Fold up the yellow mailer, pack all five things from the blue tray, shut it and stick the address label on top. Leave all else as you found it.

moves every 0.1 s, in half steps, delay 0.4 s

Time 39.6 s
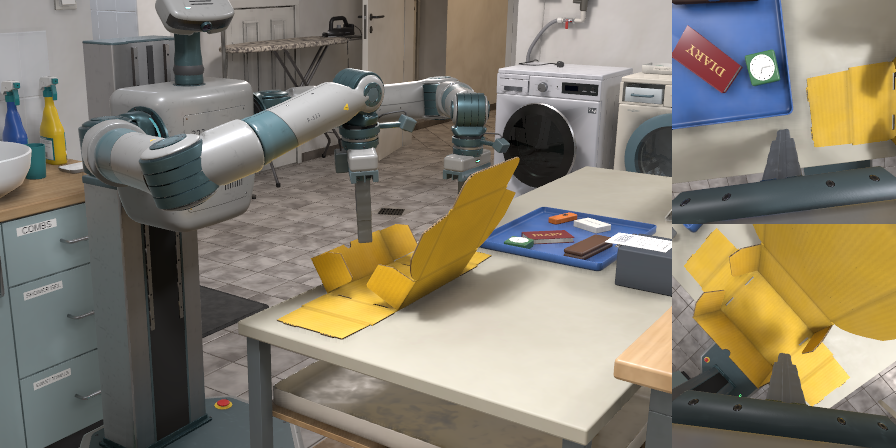C516 R515613626505599509506508401000e442569577 L573635712500600500440500420000e567572797

R496498500
R496498498 L496496498
hold
R496498498
L498498498
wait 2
R496500498498484500540 L498498500500500500540
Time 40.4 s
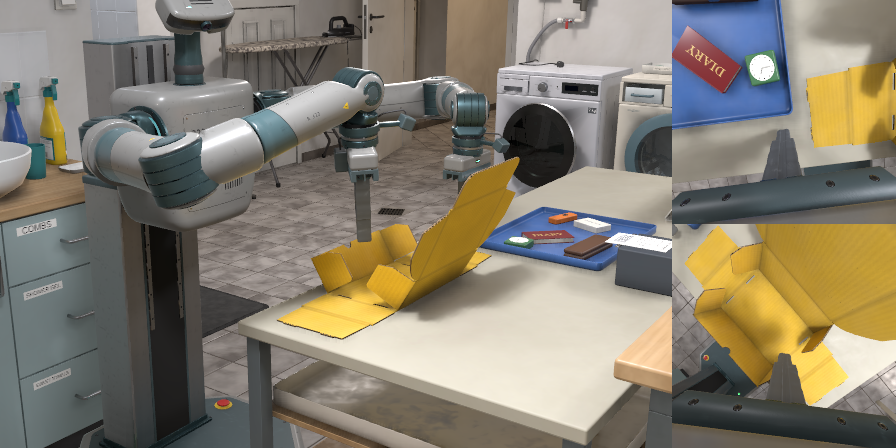C516 R514612626505600509506508401000e442569577 L573635712500600500440500420000e567572797

R494502494498468500540 L498498500500500500540
R494502492498454500540e500484502 L498498500500500500540
R494502490498450502540e498476502 L498498500500500500531
R494502490496448502540
R494502490496448502540
R494502490496448502536e506494504
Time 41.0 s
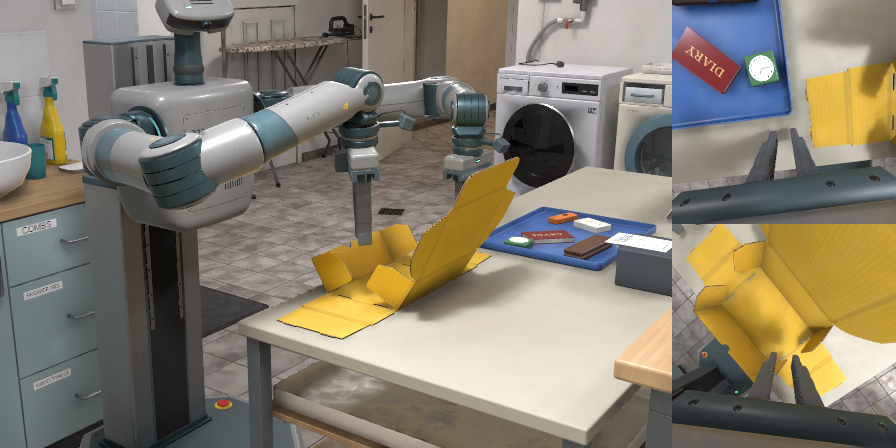C516 R514612625504600508513508401039e442569577 L573635712500600500440500420039e567572796

R494502488496448502500e502480504
R494502488496448502500e502478504
R494500490496448502500e504486504
R494502490496448502500e508500504
R494504490498450502500e506506502
